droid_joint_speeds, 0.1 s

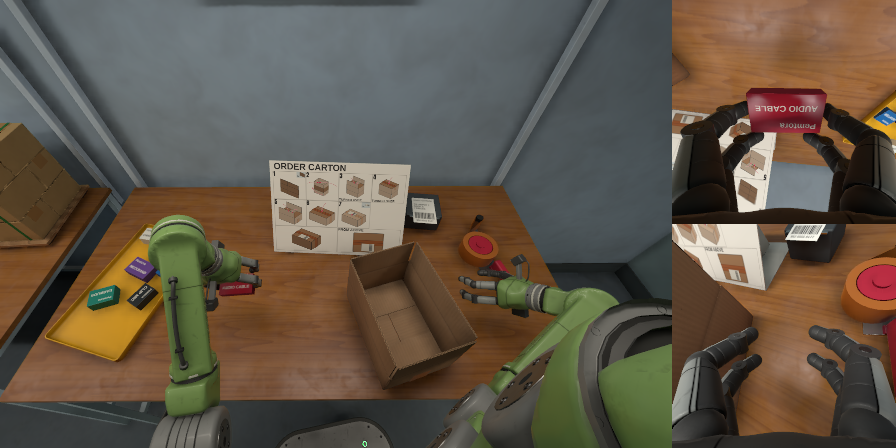R joints 64 -20 49 72 90 -121 69, 406 -442 114, 66 33 -68, 22 -94 -25, 56, tips 18 -36 146, 18 36 147, -18 36 147, -18 -36 147. L joints -2 -10 40 102 71 -153 -28, 488 156 189, 28 -11 -95, 15 99 -7, 75, tips 18 47 146, 18 -44 147, -18 -32 146, -18 32 146. Torso joints 722. Base. Camera 108 -15 805, 63 -11 -77, -18 -98 0

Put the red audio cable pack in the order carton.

[0.00, 0.00, 0.00, 0.00, 0.00, 0.00, 0.00, 0.56, 0.000, 0.000, 0.000, 0.000, 0.000, 0.000, 0.000, 0.000, 0.000, 0.000, 0.000, 0.000, -0.63, -0.05, 0.28, -0.13, -0.22, 0.12, 0.66, 0.53, 0.000, 0.000, 0.000, 0.000, 0.000, 0.000, 0.000, 0.000, 0.000, 0.000, -0.018, -0.003, 0.000, 0.000, 0.000, 0.00]
